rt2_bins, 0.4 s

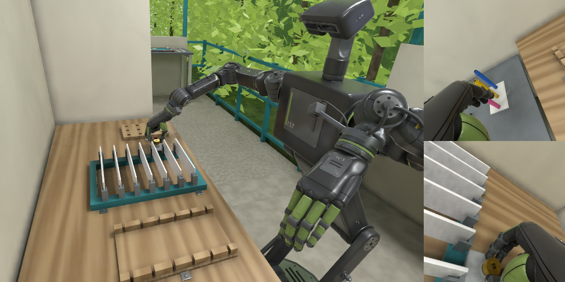R 459 -456 905, 0 1 -100, 97 -26 0, 17, tips 9 30 123, 24 61 124, 6 63 125, -10 43 56, -22 42 51. L 348 339 1106, 0 0 -100, -97 -25 0, 96, tips 15 12 123, 21 -106 124, 4 -106 125, -13 -107 122, -28 -104 102. Base. Camera 666 615 1434, -36 -83 -43, -93 37 7

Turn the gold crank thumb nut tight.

0 128 129 128 128 128 128 248 123 110 136 129 134 131 129 138 134 128 128 128 128 128 128 128 128 128 128 128 128 0 128 128 128 128 128 128 128 128 128 128 128 128 128 128 128 128 128 128
